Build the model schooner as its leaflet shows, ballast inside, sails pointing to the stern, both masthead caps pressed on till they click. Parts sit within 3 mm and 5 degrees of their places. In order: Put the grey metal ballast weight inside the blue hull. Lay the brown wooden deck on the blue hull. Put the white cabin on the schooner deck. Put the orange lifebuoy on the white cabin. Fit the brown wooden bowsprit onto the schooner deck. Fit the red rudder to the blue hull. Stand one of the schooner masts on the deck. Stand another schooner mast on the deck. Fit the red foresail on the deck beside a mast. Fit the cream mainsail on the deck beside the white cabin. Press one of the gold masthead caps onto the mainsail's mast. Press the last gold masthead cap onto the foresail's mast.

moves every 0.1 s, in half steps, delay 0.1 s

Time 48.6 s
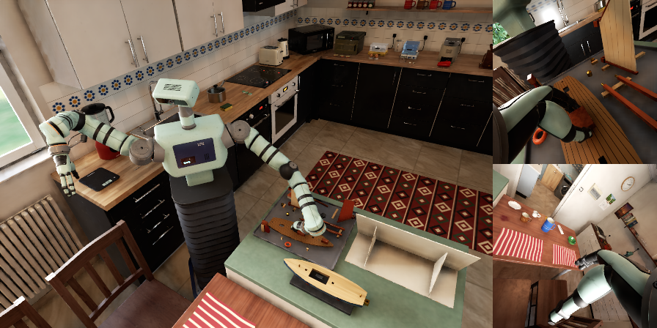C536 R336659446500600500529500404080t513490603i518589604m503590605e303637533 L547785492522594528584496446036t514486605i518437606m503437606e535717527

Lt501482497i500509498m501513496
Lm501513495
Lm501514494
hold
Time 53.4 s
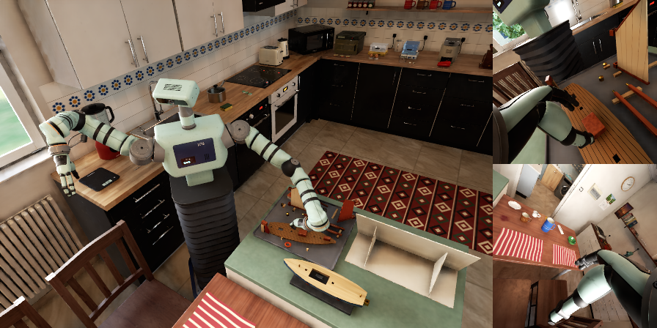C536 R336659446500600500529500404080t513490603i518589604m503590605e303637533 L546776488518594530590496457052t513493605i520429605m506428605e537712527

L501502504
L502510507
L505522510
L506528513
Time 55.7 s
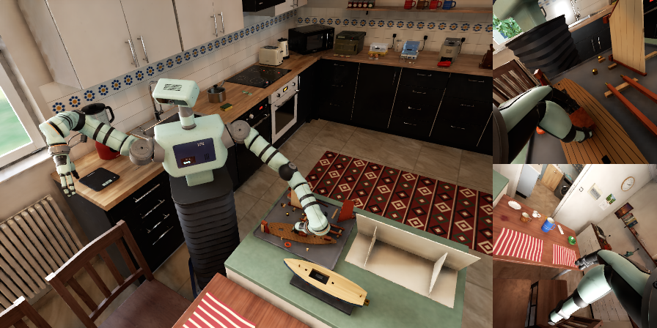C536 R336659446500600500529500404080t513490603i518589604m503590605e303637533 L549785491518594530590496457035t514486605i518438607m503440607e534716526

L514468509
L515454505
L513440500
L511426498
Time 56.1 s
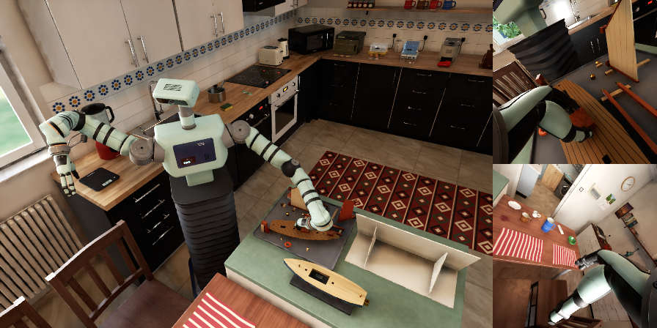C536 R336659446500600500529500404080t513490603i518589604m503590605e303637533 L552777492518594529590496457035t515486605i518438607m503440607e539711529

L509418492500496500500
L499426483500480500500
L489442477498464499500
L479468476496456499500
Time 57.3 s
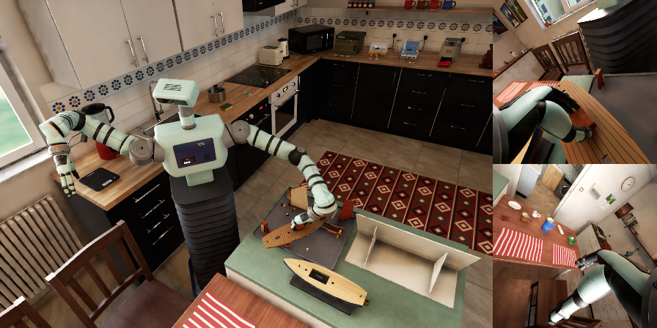C536 R336659446500600500529500404080t513490603i518589604m503590605e303637533 L541760478496596528593494535035t515486605i518438607m503440607e547704539

L479490474493452502500
L482486473493452502500
L483484469493454502500
L484482465493454502500
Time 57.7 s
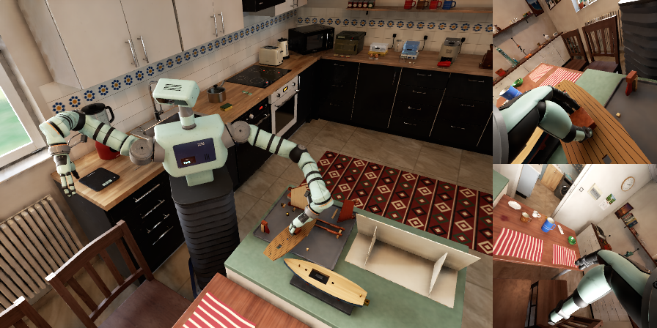C536 R336659446500600500529500404080t513490603i518589604m503590605e303637533 L536758471485596522575497566035t515486605i518438607m503440607e548704545

L486478461493452502500
L488478460493452502500
L493480459493454502500
L500482458493454502500
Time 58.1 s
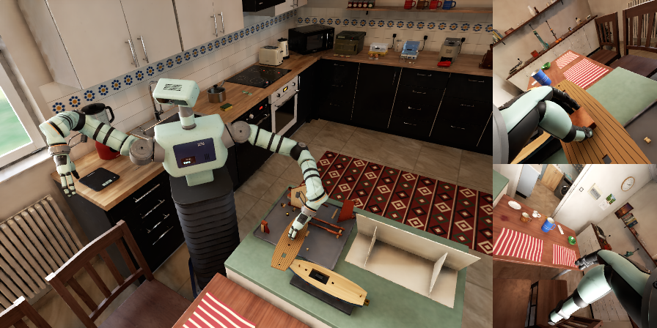C536 R336659446500600500529500404080t513490603i518589604m503590605e303637533 L533755463479597513551500586035t515486605i518438607m503440607e549703548

L507482456493452502500
L512484458495452503500
L514486458494454504500
L519488458494454504500e500486487
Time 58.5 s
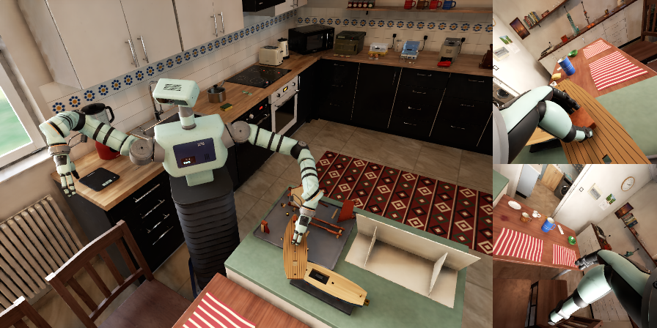C536 R336659446500600500529500404080t513490603i518589604m503590605e303637533 L534752453474597502518503598035t515486605i518438607m503440607e550702547

L522488459496452505500
L524488460496452505500
L525490458496454505500
L527490457497454503500
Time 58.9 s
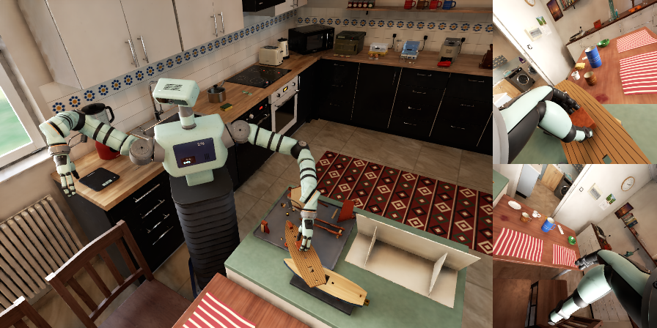C536 R336659446500600500529500404080t513490603i518589604m503590605e303637533 L539750443472595490482505598035t515486605i518438607m503440607e549699543

L532490456499452504500
L532492456499452504500
L534496457501452503500
L538504458501456503500
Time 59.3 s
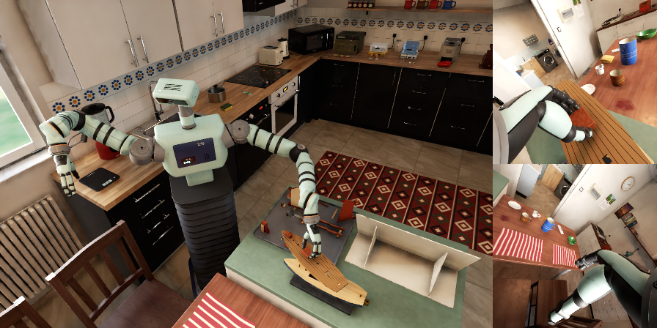C536 R336659446500600500529500404080t513490603i518589604m503590605e303637533 L546749432473594479445503584035t515486605i518438607m503440607e545700533

L536512462501460503500
L531522470502466501500
L525532477502474501500
L515536488500484500500
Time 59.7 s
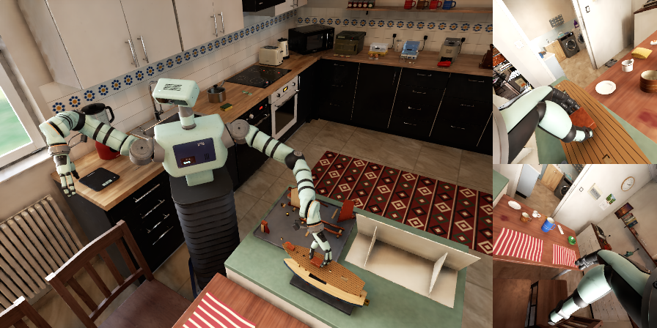C536 R336659446500600500529500404080t513490603i518589604m503590605e303637533 L554753423477594474425500566035t515486605i518438607m503440607e539703523

L505534497
L502524501501498498500
L501514503
hold
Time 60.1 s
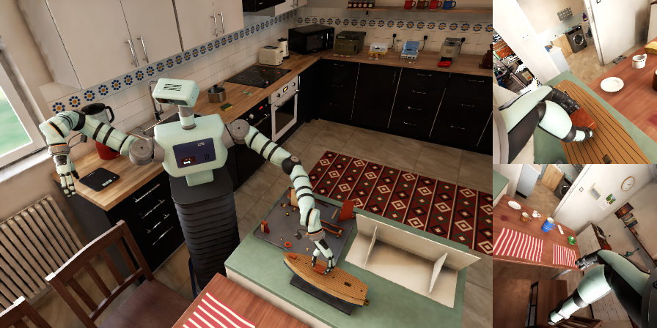C536 R336659446500600500529500404080t513490603i518589604m503590605e303637533 L555759422478594473421499562035t515486605i518438607m503440607e536705521

hold
hold
L501502503499502497500
L501506503497502497500
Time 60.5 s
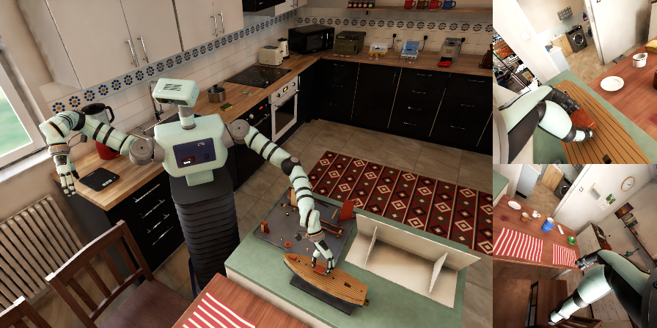C536 R336659446500600500529500404080t513490603i518589604m503590605e303637533 L555760422479594473421500562035t515486605i518438607m503440607e536706521

L501504503495502496500
L499502502
L501502504498502499500
L499502504
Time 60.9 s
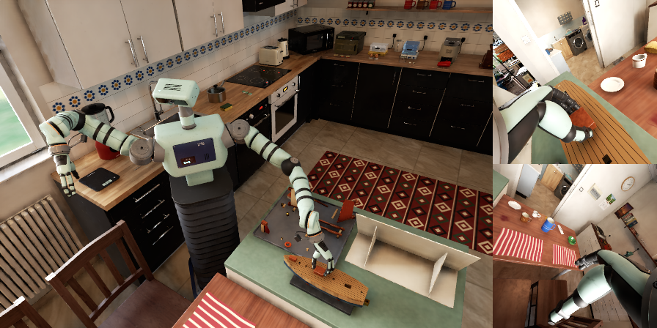C536 R336659446500600500529500404080t513490603i518589604m503590605e303637533 L555762422480594471423503563035t515486605i518438607m503440607e536707522

L499500502
hold
hold
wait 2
L501498503
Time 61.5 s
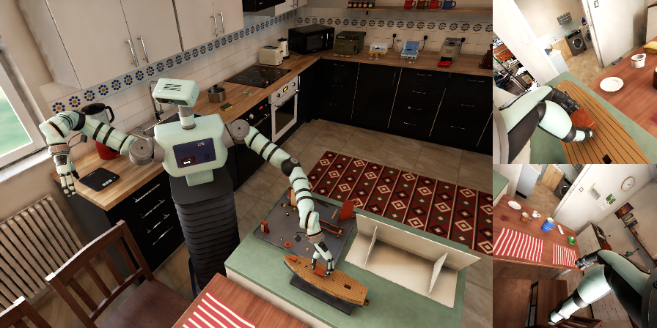C536 R336659446500600500529500404080t513490603i518589604m503590605e303637533 L555763422480594471423503563035t515486605i518438607m503440607e536707522

L501502503
L499504502
L499504502
L499504502
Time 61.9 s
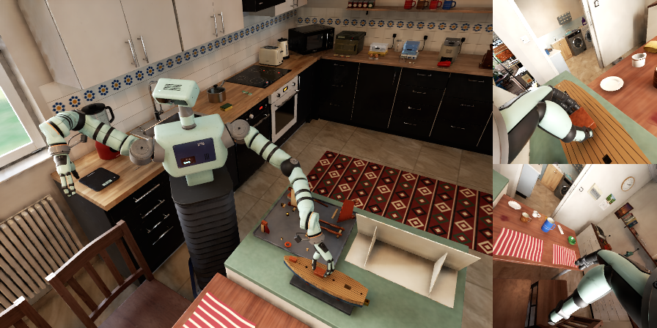C536 R336659446500600500529500404080t513490603i518589604m503590605e303637533 L555764422480594471423503563035t515486605i518438607m503440607e536708522

L499502504
hold
hold
hold
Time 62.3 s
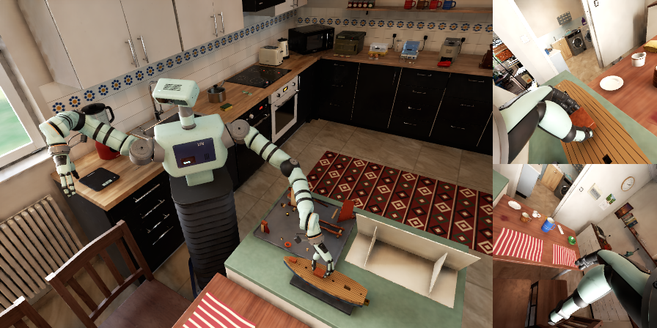C536 R336659446500600500529500404080t513490603i518589604m503590605e303637533 L555765422480594471423503563035t515486605i518438607m503440607e535708522

L499502502
L499506502
L499506502
L501506503
hold
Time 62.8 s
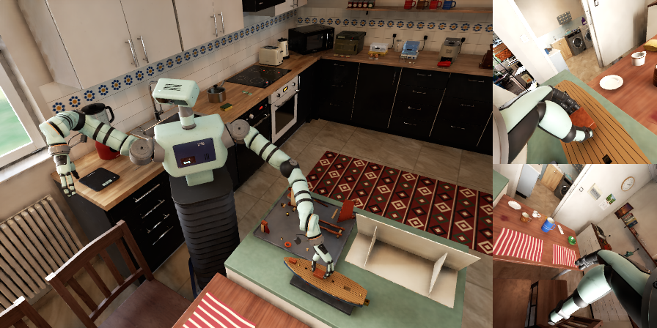C536 R336659446500600500529500404080t513490603i518589604m503590605e303637533 L555767422480594471423503563035t515486605i518438607m503440607e535709521

hold
L499498502t500487498i500507499m500507498
Lt500496500i500502500m500502500
Lt500501500i500499500m500499500
Lt500501500i500499500m500499500
Lt500502500i500498500m500498500
Lt500502500i500498500m500498500
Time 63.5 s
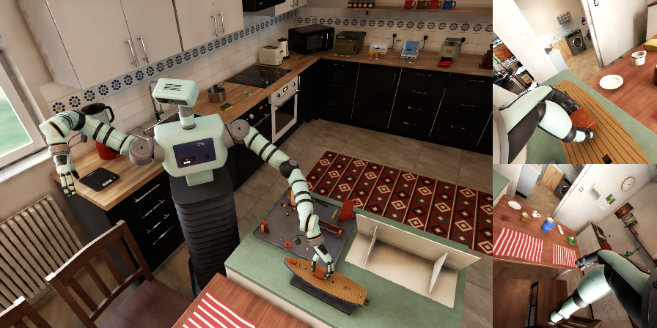C536 R336659446500600500529500404080t513490603i518589604m503590605e303637533 L555767422480594471423503563039t515489605i518436607m502438607e534709521

Lt500505499i500494499m500493499
Lt499509499i501490498m501486498
Lt498512499i501487498m502484498
Li501490499m502490499
Lt499503500i501495500m502496500
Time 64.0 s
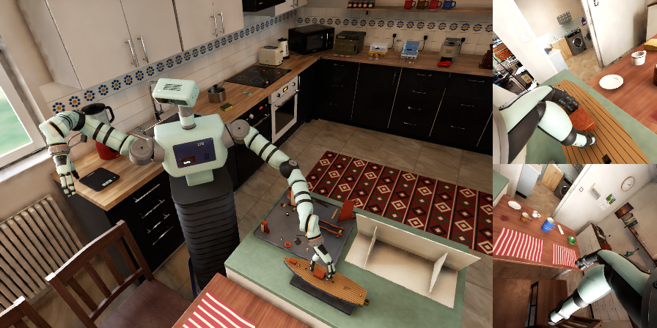C536 R336659446500600500529500404080t513490603i518589604m503590605e303637533 L555767422480594471423503563063t514499605i519424605m504423605e534709521

Lt499500500
hold
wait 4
L501492504
L502486507
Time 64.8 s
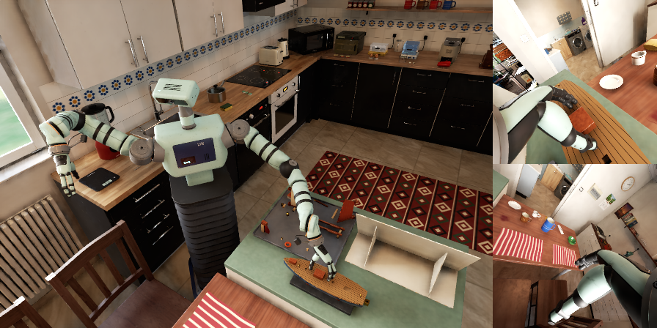C536 R336659446500600500529500404080t513490603i518589604m503590605e303637533 L555767422480594471423503563067t513500604i519421605m505421605e535709521

L505476510
L508466513
L513460523500504500500
L521460537500508500500
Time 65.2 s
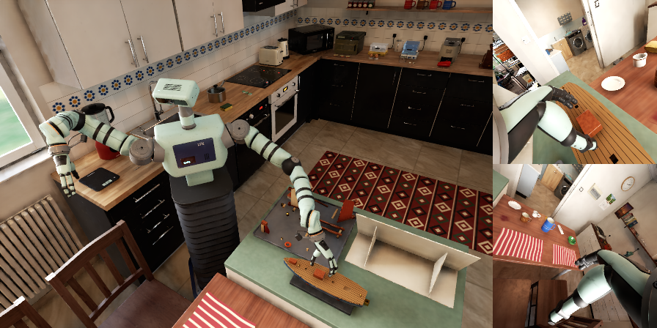C536 R336659446500600500529500404080t513490603i518589604m503590605e303637533 L557761425480594471423503564067t513500604i520421605m505421605e539706525

L533470553499516502500
L540484569499524502500
L546494581499528502500
L548500590501532503500
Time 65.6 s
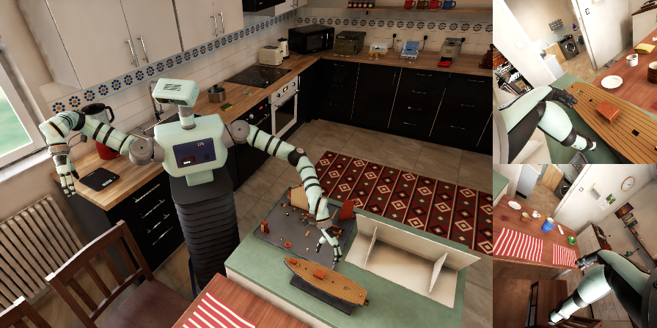C536 R336659446500600500529500404080t513490603i518589604m503590605e303637533 L564757436476594474432503574067t513500604i520421605m505421605e545703535

L546504594501534503500
L544506595499534502500
L539510596500532500500
L537510597500532500500
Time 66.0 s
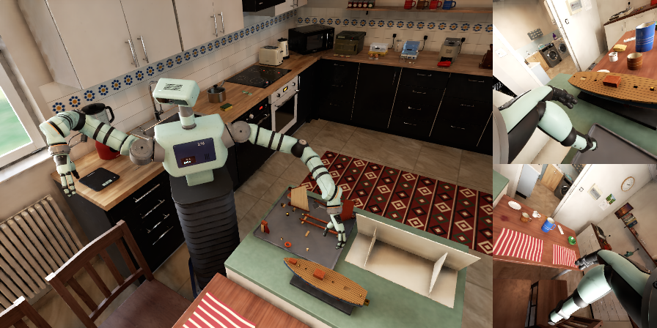C536 R336659446500600500529500404080t513490603i518589604m503590605e303637533 L574758457470593481452503588067t513500604i520421605m505421605e550701551

L532508599500532500500
L527508600502532501500
L525506601502532501500
L520506602502530501500
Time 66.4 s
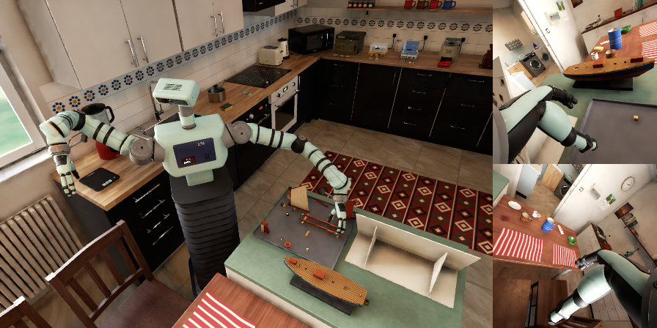C536 R336659446500600500529500404080t513490603i518589604m503590605e303637533 L581761481467594490478503597067t513500604i520421605m505421605e551703566

L514508602504528501500
L508508602504528501500
L501510604504528501500
L494512604504528501500e493508544
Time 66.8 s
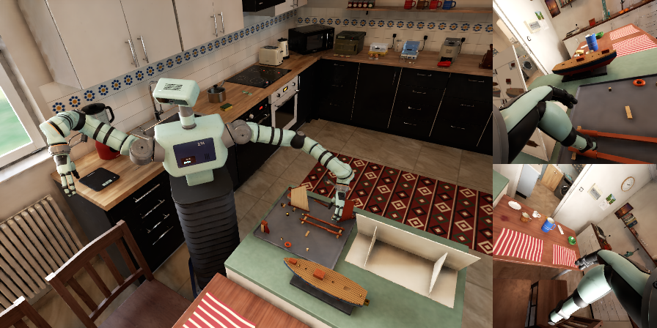C536 R336659446500600500529500404080t513490603i518589604m503590605e303637533 L583763504466594499499501600067t513500604i520421605m505421605e550703576

L491512602504530501500e487516544
L486512603503530503500e485518544
L480514601503530503500e481522544
L474516601503530503500e480516546
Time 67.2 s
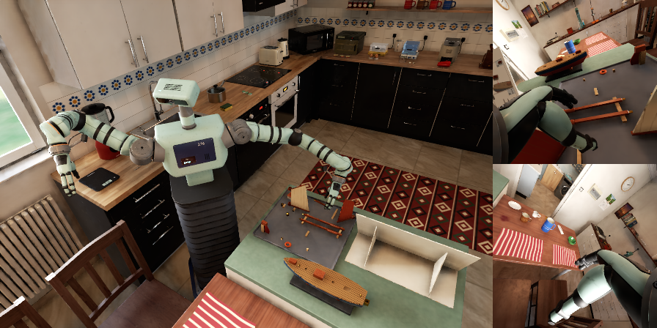C536 R336659446500600500529500404080t513490603i518589604m503590605e303637533 L581766526466594508521499598067t513500604i520421605m505421605e547707586

L467516598503532503500
L461516597503534503500
L451516589503534505500
L439516581503534505500
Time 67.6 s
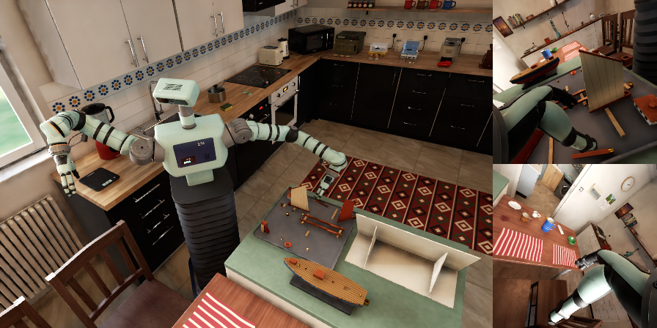C536 R336659447500600500529500404080t513490603i518589604m503590605e303637533 L574769545468593516541499591067t513500604i520421605m505421605e544706595

L431516565503532505500
L428514550503528505500
L433512534503524505500
L439512524503520505500
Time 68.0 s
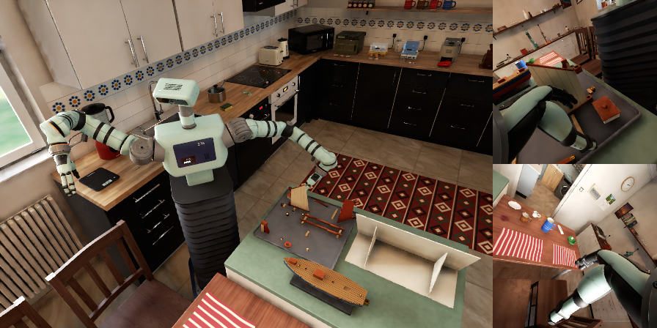C536 R336659447500600500529500404080t513490603i518589604m503590605e303637533 L558773558470592525562499578067t513500604i520421605m505421605e538705607

L452516511501512504500
L466518501501506503500
L479514499
L488508498
